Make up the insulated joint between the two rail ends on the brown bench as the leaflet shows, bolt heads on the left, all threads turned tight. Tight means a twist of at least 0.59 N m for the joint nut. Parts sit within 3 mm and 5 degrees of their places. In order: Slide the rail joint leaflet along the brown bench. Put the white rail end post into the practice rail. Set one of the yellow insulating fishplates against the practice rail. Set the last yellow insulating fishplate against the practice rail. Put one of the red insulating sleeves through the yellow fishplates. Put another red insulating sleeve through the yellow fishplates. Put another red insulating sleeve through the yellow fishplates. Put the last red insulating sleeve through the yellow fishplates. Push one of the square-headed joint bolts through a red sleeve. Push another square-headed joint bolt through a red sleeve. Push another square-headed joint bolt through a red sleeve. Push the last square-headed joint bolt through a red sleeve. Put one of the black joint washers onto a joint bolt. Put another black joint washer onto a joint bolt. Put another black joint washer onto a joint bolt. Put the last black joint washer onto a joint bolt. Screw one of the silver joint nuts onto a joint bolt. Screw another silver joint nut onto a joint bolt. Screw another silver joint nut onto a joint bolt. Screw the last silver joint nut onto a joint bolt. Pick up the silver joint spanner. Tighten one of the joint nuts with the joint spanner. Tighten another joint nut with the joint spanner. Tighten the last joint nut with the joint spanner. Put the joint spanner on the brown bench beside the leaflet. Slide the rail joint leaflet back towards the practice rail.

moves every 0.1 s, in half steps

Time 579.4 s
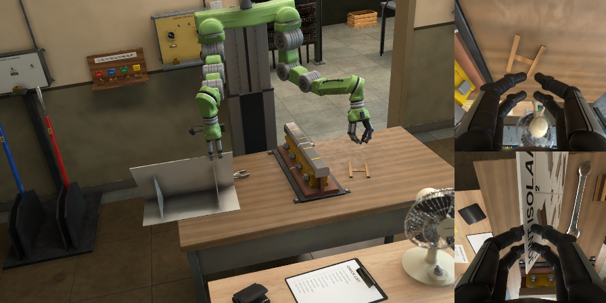C529 R462713622500600500487500599001t518492646i518509646m482508647r482492647e463670697 L625741674506594466598500517011t518514647i518486647m482486646r482514647e582696761

hold
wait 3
R500496502
hold
R502496504
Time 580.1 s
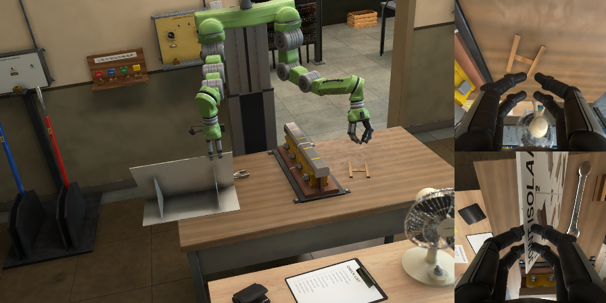C529 R462712622499600500487500599001t518492646i518509646m482508647r482492647e463669697 L625741674506594466598500517011t518514647i518486647m482486646r482514647e582696761

hold
hold
R523498508
R549498513
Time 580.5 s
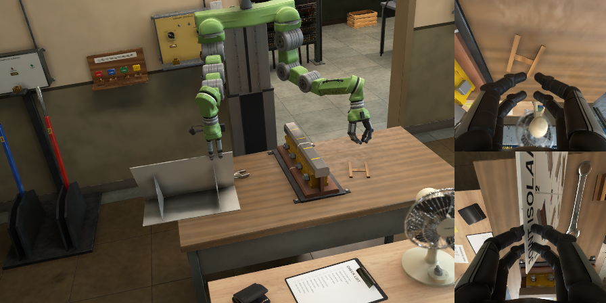C529 R464712622500600500487500599001t518492646i518508646m482508647r482492647e464670697 L625741674506594466598500517011t518514647i518486647m482486646r482514647e582696761

R569498517500498500500
R577496518
R576498520
R576498520498498498500
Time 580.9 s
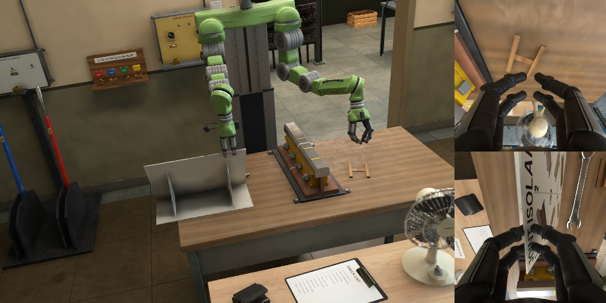C529 R479712625499600500486500599001t518492646i518508646m482508647r482492647e472671699 L625741674506594466598500517011t518514647i518486647m482486646r482514647e582696761

R572498519
R575496518
R575498518
R575498518500498500500
